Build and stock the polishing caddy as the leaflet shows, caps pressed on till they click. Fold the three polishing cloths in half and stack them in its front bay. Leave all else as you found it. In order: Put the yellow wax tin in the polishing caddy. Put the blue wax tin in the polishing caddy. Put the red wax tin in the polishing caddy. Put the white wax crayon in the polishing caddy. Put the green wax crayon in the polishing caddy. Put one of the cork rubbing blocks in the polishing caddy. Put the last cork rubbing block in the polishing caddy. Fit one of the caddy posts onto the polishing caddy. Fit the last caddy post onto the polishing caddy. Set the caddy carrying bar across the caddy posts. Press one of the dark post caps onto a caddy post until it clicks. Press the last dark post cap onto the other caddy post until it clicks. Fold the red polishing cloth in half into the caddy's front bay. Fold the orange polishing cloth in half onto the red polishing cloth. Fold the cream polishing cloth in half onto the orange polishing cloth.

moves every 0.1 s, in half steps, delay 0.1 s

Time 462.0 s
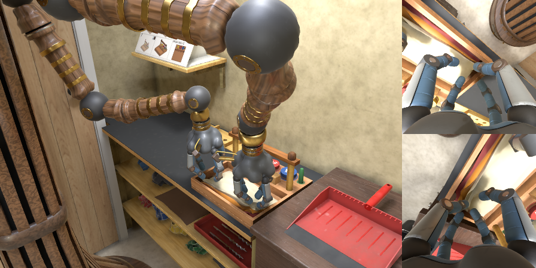C527 R531665461505599510587491548013t500486679i545500679m500518678r468500679e518525377 L498665499509600502415509448036t500527679i545500679m500471681r455500679e395612535

Rt500495500m500504500 Lm500501499
Rt500495499m500504500 Lm500501499
Rt500495499m500504500
Rt500494500m500504500
Rt500495501m500505501
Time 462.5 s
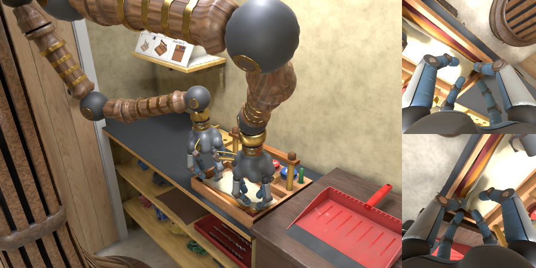C527 R531665461505599510587491548025t500478678i545500679m500523678r468500679e518525377 L498665499509600502415509448035t500527679i545500679m500472679r455500679e395612535

Rm500506502
R497494500m500504501e497504497 L497490500
R497488500e490508488 L497480500
R497482500m500501500e487506482 L496470502
R496478499e487508485 L493464504
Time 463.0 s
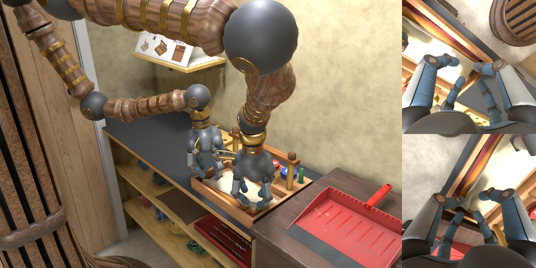C527 R532664461505599510587491548036t500473679i545500679m500529679r468500679e517525376 L498663499509600502415509448035t500527679i545500679m500473679r455500679e395611535

R497474500e481512477 L490456510
R497470500e476514473 L485452516
R499468501e485504484 L477456525501500499500
R497468500 L469464531504500498500
R498470496 L464474535506500497500
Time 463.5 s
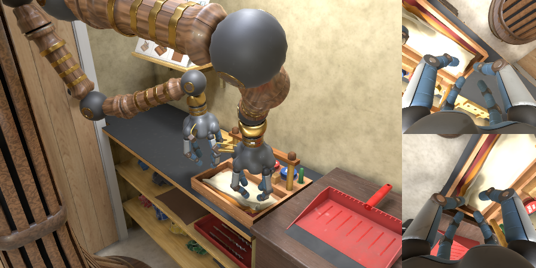C527 R532657460505599510587491548037t500473679i545500679m500529679r468500679e512527370 L495652503510599502415510448035t500527679i545500679m500473679r455500679e393612536

R498470493501500499500 L465478538504500496500
R500472489503498497500 L463482540504500496500
R502474483504498496500 L462486541506500497500
R504474481504500496500 L460490540506500497500
R504476481503500497500 L463492540506500497500
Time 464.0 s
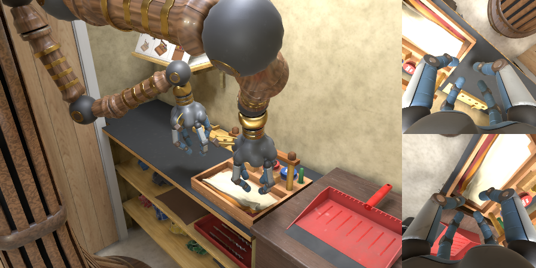C527 R532650458506599512586489549037t500473679i545500679m500529679r468500679e509521365 L485646514514599506416515448035t500527679i545500679m500473679r455500679e382616536

R502480483503500497500 L466494537506500497500
R501484484504500496500 L469496534504500496500
R499486486 L475498526
R500488489501500499500 L479498519504500498500
R500492492501500499500 L484498515
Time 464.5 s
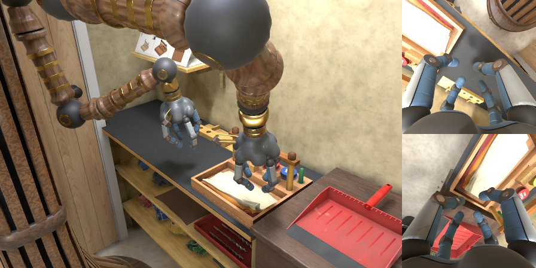C527 R534645453510598515586484548037t500473679i545500679m500529679r468500679e504517359 L477645523517598509416520449035t500527679i545500679m500473679r455500679e371619535

R500496494 L489500509
L495500506
hold
L497498500
hold
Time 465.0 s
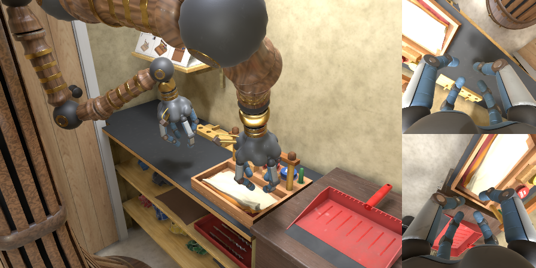C527 R534644452510598515586484548037t500473679i545500679m500529679r468500679e503516358 L475645525517598511416520450035t500527679i545500679m500473679r455500679e369619534

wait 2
Lt500497500i499500501m500500501r501500501
Lt500483499i496498505m500503502r505499505
Lt500462492i491497509m500495508r509498509
R497496500 Lt500453484i491495509m500496508r509497509
Lt500463483i490496505m500495507r510498505
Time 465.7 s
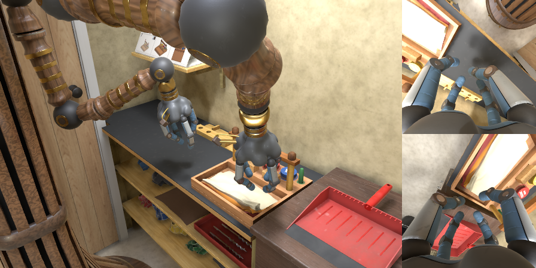C527 R534644452510598515586484548037t500473679i545500679m500529679r468500679e503516358 L475645525517598511416520450012t500502676i542498687m500470685r458498687e369619534

Lm500503502
Li494499500r506499500
Li495500499m500506498r505500499
Lt500504503i493502490m500513489r507501490
Lt500511508i494504471m500505470r506502471
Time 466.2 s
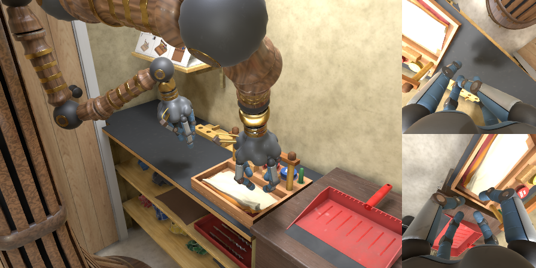C527 R534644452510598515586484548037t500473679i545500679m500529679r468500679e503516358 L475645525517598511416520450000t500476663i532495689m499469688r468497689e369619534

Lt500517512i502505451m500501452r497503451
Li509503457m500496451r491502457
Lt500517511m501504461r489501475
Lt500511505i507501492m501495489
Lt500509504i505500496m500495497r496500496
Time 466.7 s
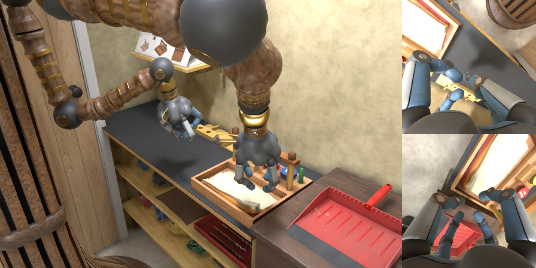C527 R534644452510598515586484548037t500473679i545500679m500529679r468500679e503516358 L475645525517598511416520450003t500493674i531500637m500470634r469500637e369619534

Lt500506504i503500496m500496498r498500495
L499500499
L500500497500504500500
L504498493500508500500
L507498490501512501500
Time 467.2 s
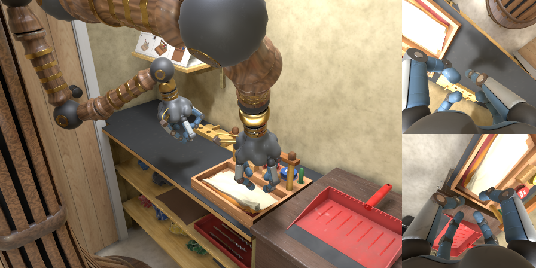C527 R534644452510598515586484548037t500473679i545500679m500529679r468500679e503516358 L476645525517598510415520451015t500500679i534500632m500466632r466500632e369619535

L509500487501516501500
L511502485503518503500
L512502484503518503500
L514502485503520503500
L514502485501520501500
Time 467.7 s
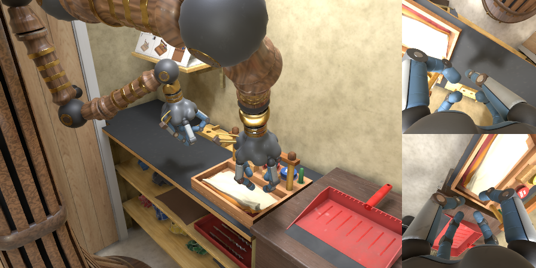C527 R534644452510598515586484548037t500473679i545500679m500529679r468500679e503516358 L479646521517598510408519466015t500500679i534500632m500466632r466500632e373618535

L514504485501518501500
L514504485503518503500
L514504485503520503500
L514506485501520501500
L514506485501520501500
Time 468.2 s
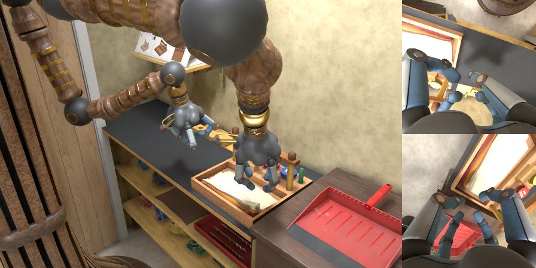C527 R534644452510598515586484548037t500473679i545500679m500529679r468500679e503516358 L484647517516598510403517484015t500500679i534500632m500466632r466500632e379617536

L514504485503520503500
L514504485504520501500
L514506485501520501500
L515506487501518501500
L514506488503518503500
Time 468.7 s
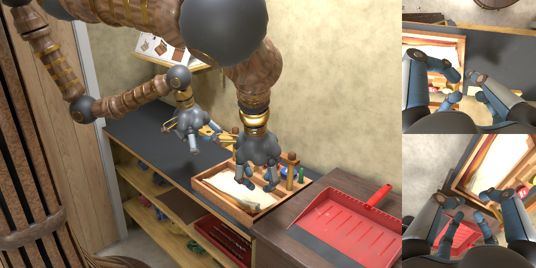C527 R534644452510598515586484548037t500473679i545500679m500529679r468500679e503516358 L489649513515598509401515503015t500500679i534500632m500466632r466500632e384615537

L511506488503520503500
L511504488501520501500
L511504488501520501500
L511506491503520503500
L511506491503518503500
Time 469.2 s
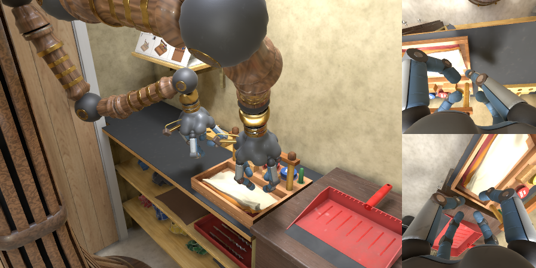C527 R534644452510598515586484548037t500473679i545500679m500529679r468500679e503516358 L493651509514599509403512522015t500500679i534500632m500466632r466500632e389614538

L511504491501518501500
L510506490501520501500
L510508490503520503500
L511508491503520503500
L512508492501520501500
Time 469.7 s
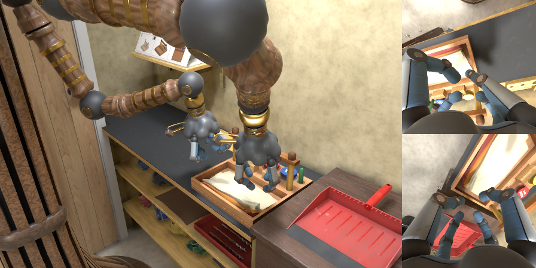C527 R534644452510598515586484548037t500473679i545500679m500529679r468500679e503516358 L496654507513599509409508540015t500500679i534500632m500466632r466500632e393612538

L511510491501520501500
L515514490503520503500
L519522488503518503500
L521532489503514500500
L522540494501508499500
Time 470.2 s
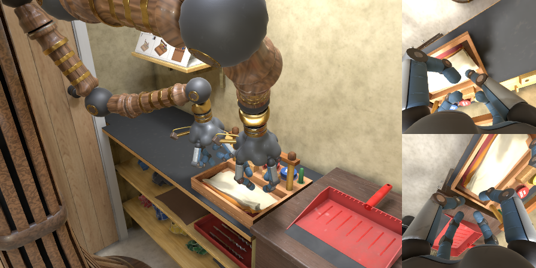C527 R534644452510598515586484548037t500473679i545500679m500529679r468500679e503516358 L501659504512599510417505556015t500500679i534500632m500466632r466500632e399610539

L518544498500504500500
L510542498
L503536500
L499530501
L497522500
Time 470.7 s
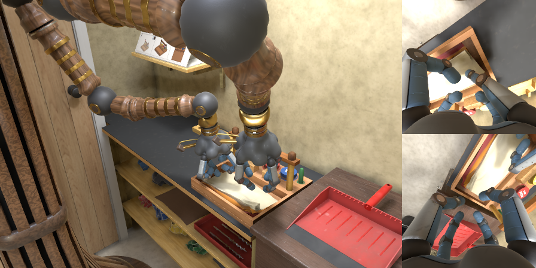C527 R534644452510598515586484548037t500473679i545500679m500529679r468500679e503516358 L505670503512599510419504558015t500500679i534500632m500466632r466500632e401608538

L497514500
L497508500
hold
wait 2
L496498499
Lt500501500
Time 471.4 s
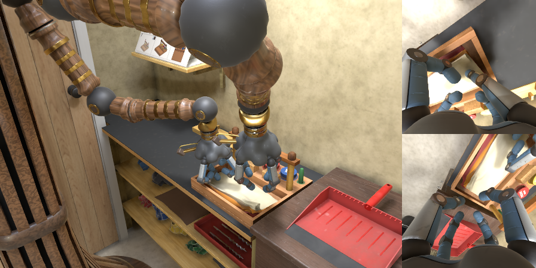C527 R534644452510598515586484548037t500473679i545500679m500529679r468500679e503516358 L505673503512599510419504558014t500500679i534500632m500466632r466500632e401609538

L494500497
L493500496
L490498496
L490498496t500501501
L490498496
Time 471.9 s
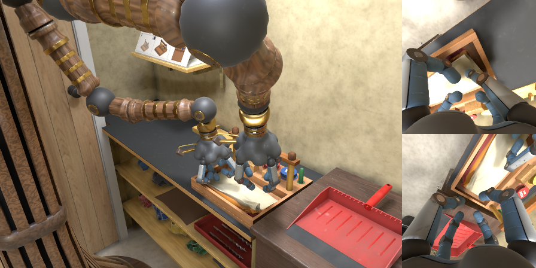C527 R534644452510598515586484548037t500473679i545500679m500529679r468500679e503516358 L504673502512599510419504558015t500500678i534500632m500466632r466500632e400609538

L490498496
L491500497
L494500497
hold
L496498499
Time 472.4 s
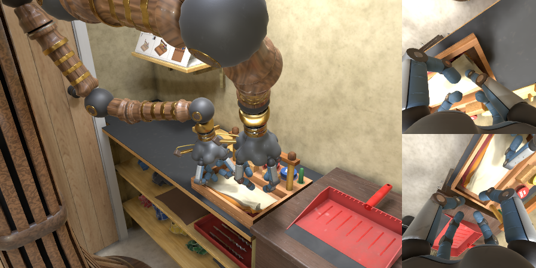C527 R534644452510598515586484548037t500473679i545500679m500529679r468500679e503516358 L503673501512599510419504558015t500500679i534500632m500466632r466500632e399610537

hold
hold
hold
L497500500499496499500
L496500499499492499500
L494498497499488499500
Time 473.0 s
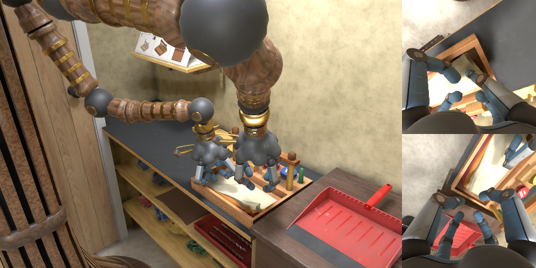C527 R534644452510598515586484548037t500473679i545500679m500529679r468500679e503516358 L503673501512599510418505557015t500500679i534500632m500466632r466500632e398610537

L493498499497484500500
L494498500497480500500
L496498499496480499500
L494498497496480499500
L494500497497480500500
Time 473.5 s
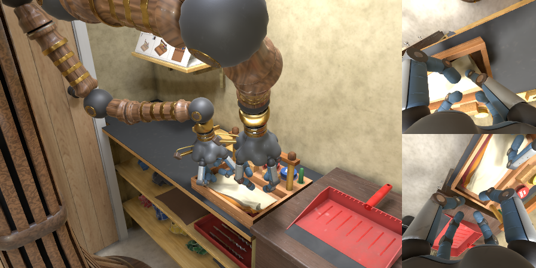C527 R534644452510598515586484548037t500473679i545500679m500529679r468500679e503516358 L502673500511599509410506544015t500500679i534500632m500466632r466500632e398610536

L494500497497480500500t500502501
L493498499496480499500
L493498499496482499500
L493498499499484499500
L496498499499488499500
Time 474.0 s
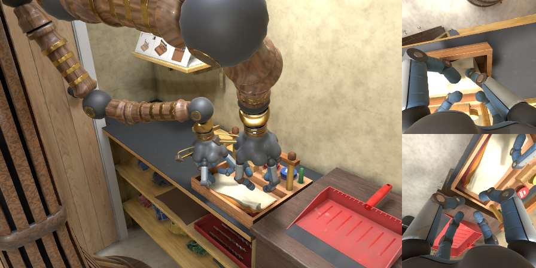C527 R534644452510598515586484548037t500473679i545500679m500529679r468500679e503516358 L501673500510599508404508526015t500500679i534500632m500466632r466500632e397610535

L496500499497490500500
Lt500501500
L497498500
hold
hold
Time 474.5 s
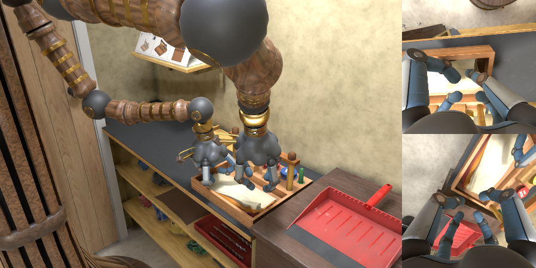C527 R534644452510598515586484548037t500473679i545500679m500529679r468500679e503516358 L500673500510599507402508518015t500501679i534500632m500466632r466500632e397611535

L497490500t500500501
L497482500
L496472502
L496464502t500499499
L495454506500498500500
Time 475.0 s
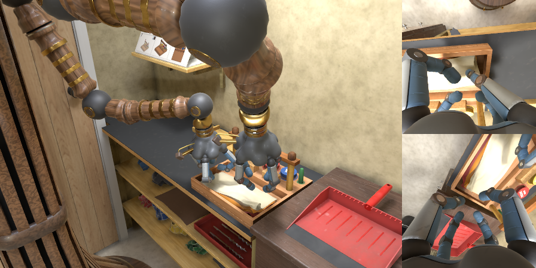C527 R534644452510598515586484548037t500473679i545500679m500529679r468500679e503516358 L500669500510599507402509519016t500501680i534500632m500466632r466500632e397611535

L489450512501496499500
L482454519501490499500
L478464523500484497500
L477472525500482497500
L477480525500482497500
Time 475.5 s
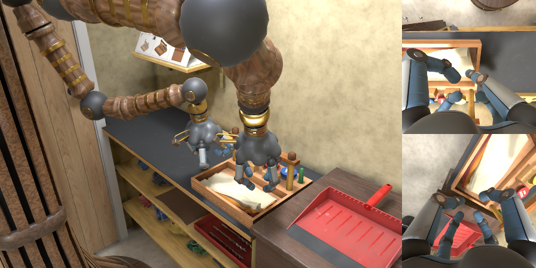C527 R534644452510598515586484548037t500473679i545500679m500529679r468500679e503516358 L497657504512599508401511510015t500500679i534500632m500466632r466500632e394612536

L477484525500482497500
L477486525500482497500
L478490523500482497500
L478490523498482496500
L478492523498482496500
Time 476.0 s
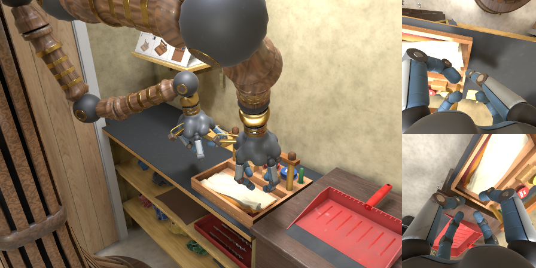C527 R534644452510598515586484548037t500473679i545500679m500529679r468500679e503516358 L491654511513599509401514492015t500500679i534500632m500466632r466500632e388614536

L478494523501482496500
L478496523501482496500
L478494523500482497500
L477496525500482497500
L478496523500482497500
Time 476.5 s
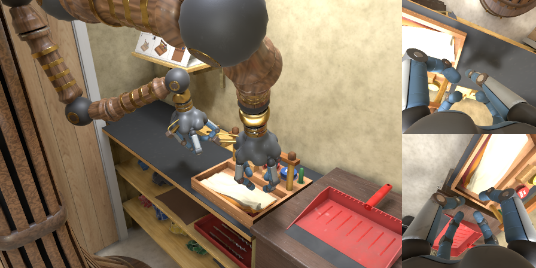C527 R534644452510598515586484548037t500473679i545500679m500529679r468500679e503516358 L486652517515598511405517475015t500500679i534500632m500466632r466500632e380617536

L481496520500484497500
L482498519500486497500
L486500515500488497500
L488498510500490497500
L490498507
